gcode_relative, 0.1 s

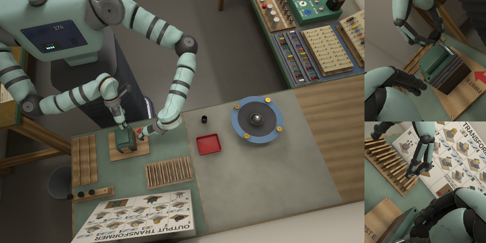R 351 155 170, -2 -1 -100, 100 0 -2, 17, tips 13 24 104, 20 52 105, 5 55 105. L 432 265 161, 0 0 -100, -1 100 0, 77, tips 13 6 104, 18 -84 106, 3 -85 105. Base. Camera 780 392 1097, -38 1 -93, 20 98 -7

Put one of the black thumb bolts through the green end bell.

T1 G91 G1 X-0.1 Y-0.1 Z-3.0 A0.0 B0.0 C0.0 S2.0
T2 G91 G1 X0.0 Y0.0 Z0.0 A0.0 B0.0 C0.0 S77.1
